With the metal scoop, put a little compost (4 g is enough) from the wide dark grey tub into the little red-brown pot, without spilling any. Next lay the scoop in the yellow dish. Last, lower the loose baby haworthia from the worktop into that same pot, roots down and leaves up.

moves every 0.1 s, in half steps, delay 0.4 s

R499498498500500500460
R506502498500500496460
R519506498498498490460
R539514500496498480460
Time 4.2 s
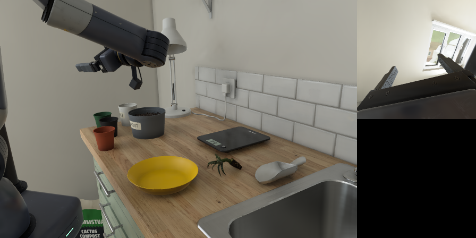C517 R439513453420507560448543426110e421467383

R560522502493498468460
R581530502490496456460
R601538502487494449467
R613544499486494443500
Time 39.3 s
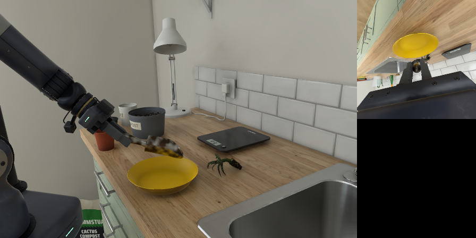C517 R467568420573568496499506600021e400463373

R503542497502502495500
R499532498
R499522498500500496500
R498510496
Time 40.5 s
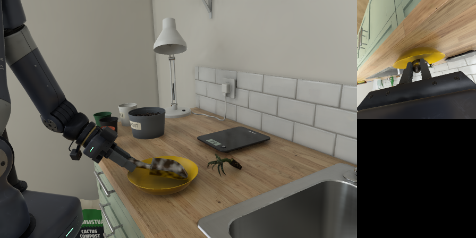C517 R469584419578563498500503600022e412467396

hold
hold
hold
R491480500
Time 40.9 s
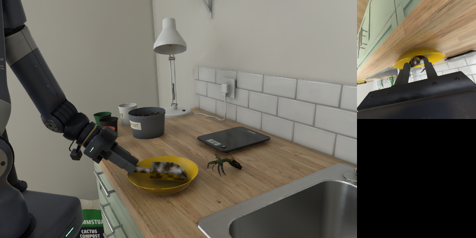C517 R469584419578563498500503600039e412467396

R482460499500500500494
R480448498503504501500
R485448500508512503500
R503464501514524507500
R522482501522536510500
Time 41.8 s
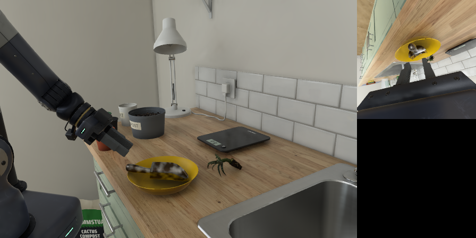C517 R466572420574566493513496599033e404464381

R541494504533556512500
R541494504533556512500
R539496505534556509500
R541498504534558509500
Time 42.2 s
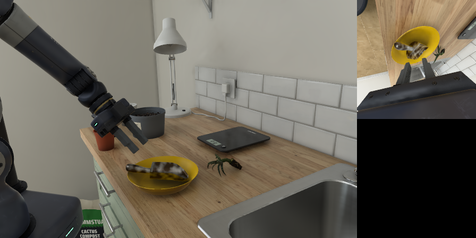C517 R475571421562577482553477582033e406464383

R541498504536556508500
R541498504535556506500
R541498504535556506500
R542500506535556506500
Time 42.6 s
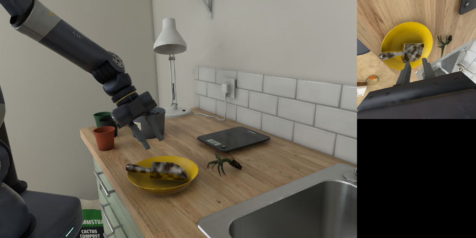C517 R483570422546586480583466544033e412465386

R544500505535556506500
R544500505537556506500
R544502505537556506500
R544502505537556506500
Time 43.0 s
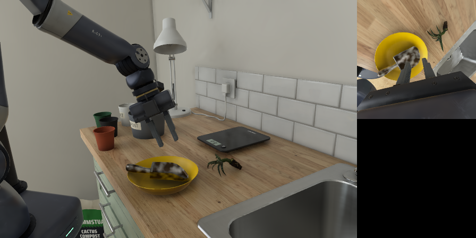C517 R493570423534593488594465494033e419467387

R545502504537554504500
R547504503538554503500
R548504505538554503500
R550504504537552504500
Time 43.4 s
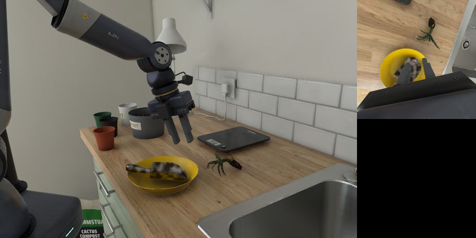C517 R503571425526596501582478447033e426468388

R553508501531544502500
R558510499524534500500
R554510498515520500500
R545508498
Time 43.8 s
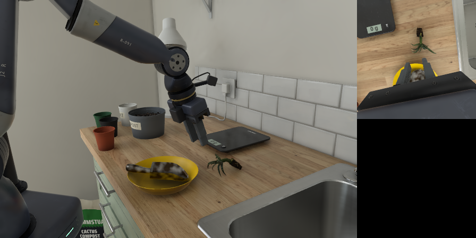C517 R513572427527594518553501415033e432470387

R525504498
hold
hold
hold
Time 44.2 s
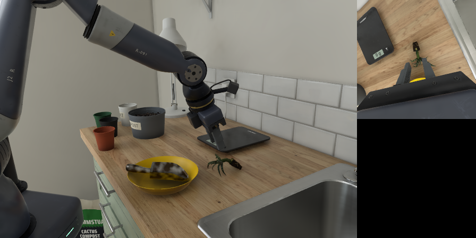C517 R526574427531591526533515407033e440474387

hold
hold
hold
hold
R501512502
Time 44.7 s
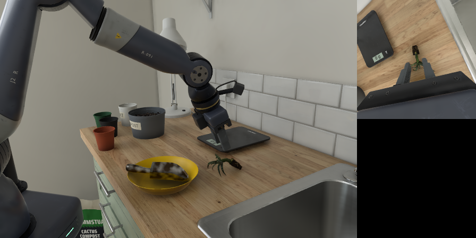C517 R528575427531591526534515407033e443476387

R507524506500498500500
R512534508
R512534508
R509530507501500497500
R506522504
R504518505
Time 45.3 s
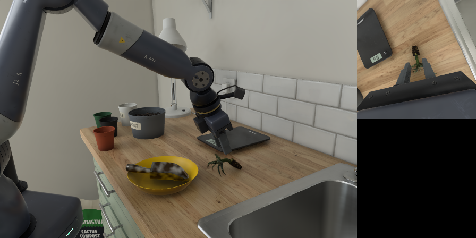C517 R529579428531591526534515407033e445477388

R504518505
R504516505
R503512503
R502508499
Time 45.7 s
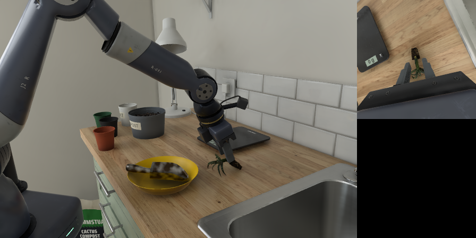C517 R531585430532591526534515407033e449480390

R499502498
hold
R497496499500500500497
hold
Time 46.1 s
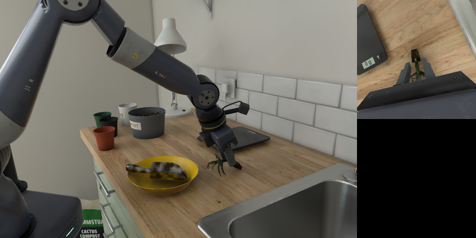C517 R533589431532591526534515407033e452482392

R499498498500500500497
R499498498500500500497
R499498498500500500497
R497498499500500500497
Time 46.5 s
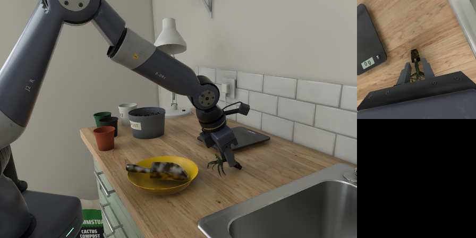C517 R533589431532591526534515407029e452483392

R497500499500500500497
R497498499500500500497
R499498498500500500497
R499498498500498500497
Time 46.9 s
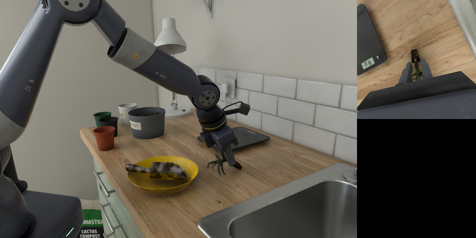C517 R533589431532591526534515407023e452483392

R497498499500500500497
R497498499500500500497
R497498499500500500497
R499498498502500499497
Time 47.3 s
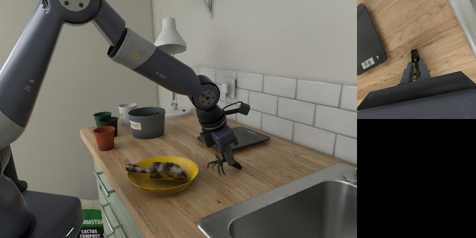C517 R533589431531591526535514407017e452483392

R499498498502500499497
R499498498500500500497
hold
R497500499500500500497
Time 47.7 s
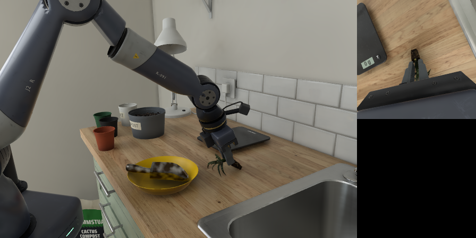C517 R533589431531591526535515407011e452483392

hold
hold
hold
hold
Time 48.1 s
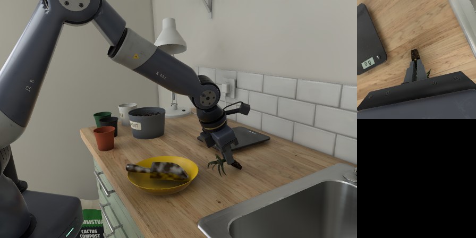C517 R533589431531591526535515407006e453483392

R497480499500500500507
R497458499
R496440500500502500500
R491432504501504502500
R473434518503514507500
R454444535507526512500
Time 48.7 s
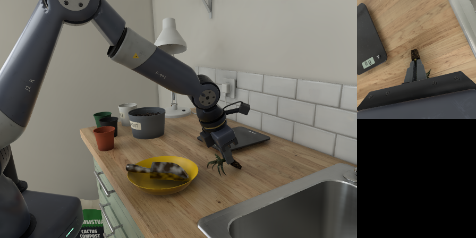C517 R533587431531591526535515407006e452482392

R436450549510536518500
R422452556512544523500
R414456559513548525500
R412462558513548525500
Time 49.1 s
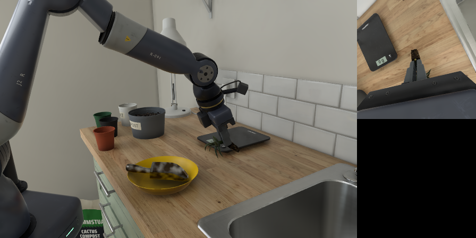C517 R530574433530592526529517406006e445477390

R411468556511548526500
R408470555514548527500
R408474553514550527500
R409478551513550525500
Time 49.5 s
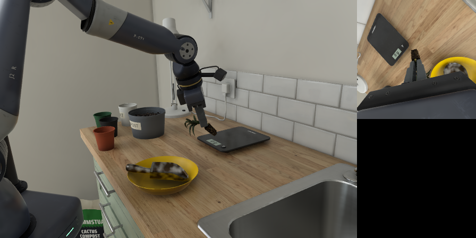C517 R514564445524594524495526404006e434472392

R408484549513548525500
R407486547514548527500
R405492543514548527500
R406496541513548525500
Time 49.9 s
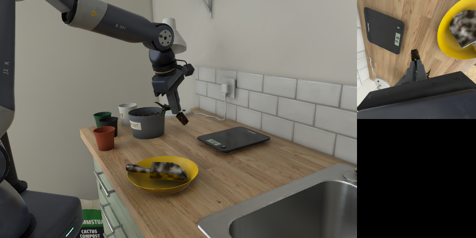C517 R494557457515596525455530416006e425469393

R406500541513550525500
R408502538514550527500
R409506535514548527500
R408510534512546523500
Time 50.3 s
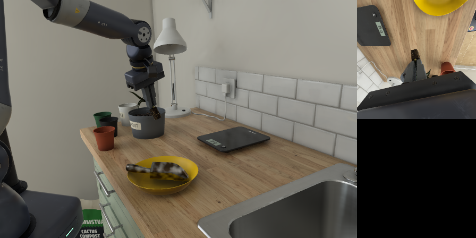C517 R474554468507595530423525441006e418467392

R406518530509538520500
R407520527507526517500
R424518522507516510500
R449512513504510505500
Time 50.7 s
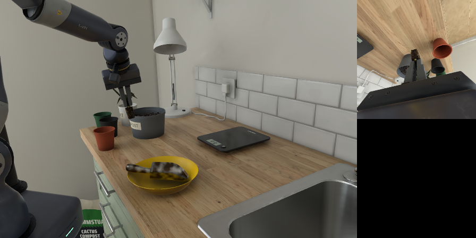C517 R453555477502593537403512477006e411466390

R476506504
R493502499
hold
hold
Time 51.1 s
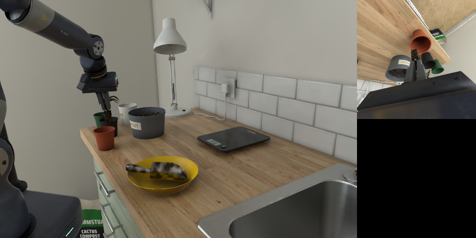C517 R434560484501591542400501499006e407465390

hold
hold
R501498497
R504498498
hold
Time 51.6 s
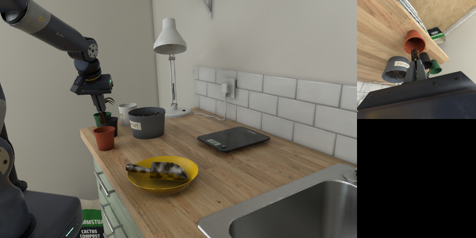C517 R431561484501591542400500501006e406465390

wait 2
R498514496
R498530496
R498538496
R498542496
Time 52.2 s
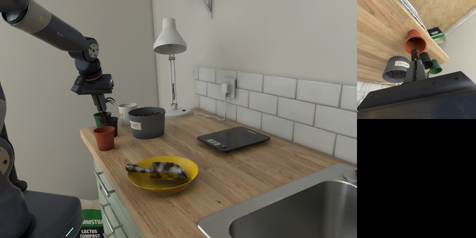C517 R431561484501591542400500501006e406465391

R498546496
R499544498
R501540497
R501532497
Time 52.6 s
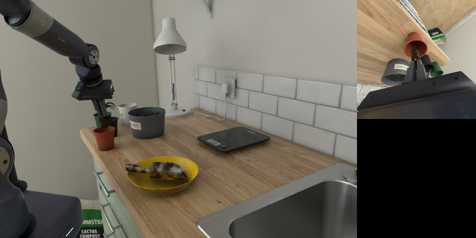C517 R431566484501591542400500501006e407466393

R501524497
R499520498
R499516498
R499512498
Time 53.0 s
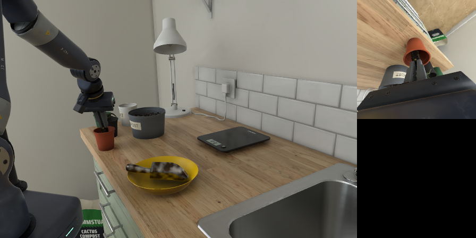C517 R431576484500591542400500501006e409468399

R499506498
hold
hold
hold
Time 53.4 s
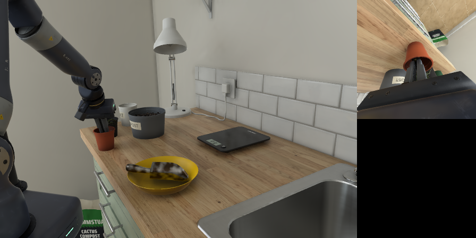C517 R431581484500591542400500501006e411469402

hold
R501500497
hold
R501500497500500500513
hold
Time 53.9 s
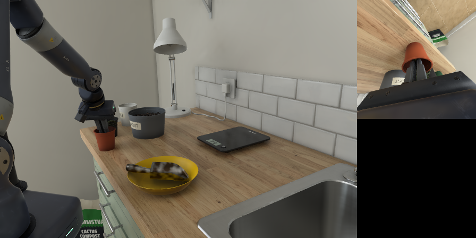C517 R431582484500591542400500501006e411469403

hold
R499498498
R499498498
hold
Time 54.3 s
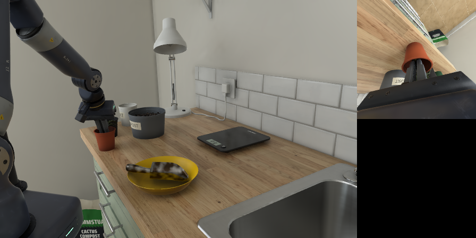C517 R431582484500590543400500501006e411469403

R500496496
R500484491
R499474487
R500468485
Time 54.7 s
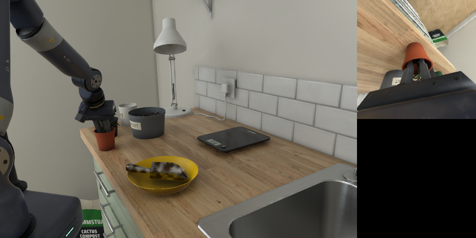C517 R431582484500591542400500501019e411469403

R499466483500500500540
R500458480500500500540
R501448478500500500536
R501434473
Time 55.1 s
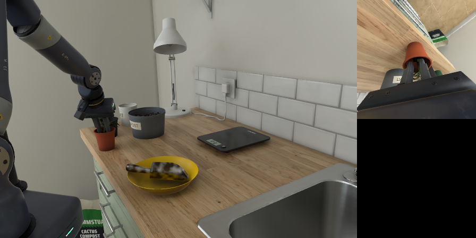C517 R431579483501590543400500501019e410468400

R500422470
R499418468
R500424470
R499440477
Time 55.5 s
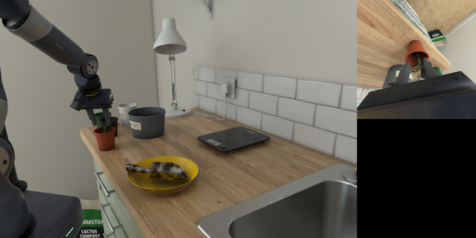C517 R431570479501590543400500501042e407466391

R499460483
R500480491
hold
hold
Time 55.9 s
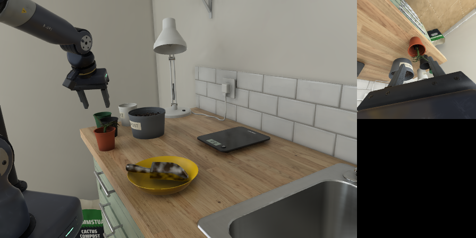C517 R431553472501590543400500501060e402463377

hold
hold
hold
hold
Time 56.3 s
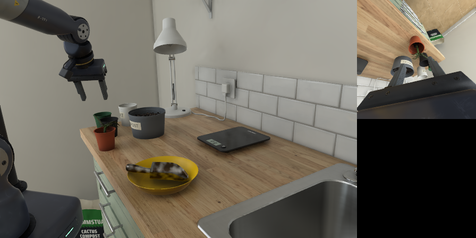C517 R431548470501590543400500501060e400463373

hold
hold
hold
hold
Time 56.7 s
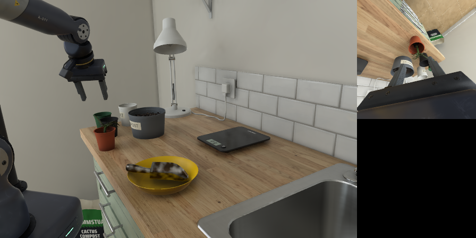C517 R431548470501591542400500501060e400463373

hold
hold
hold
hold
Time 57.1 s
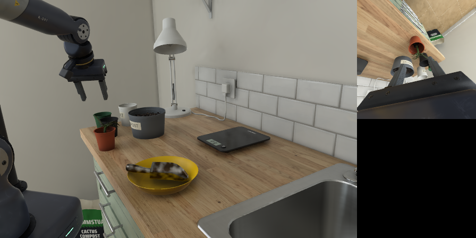C517 R431548470501591542400500501060e400463373

done
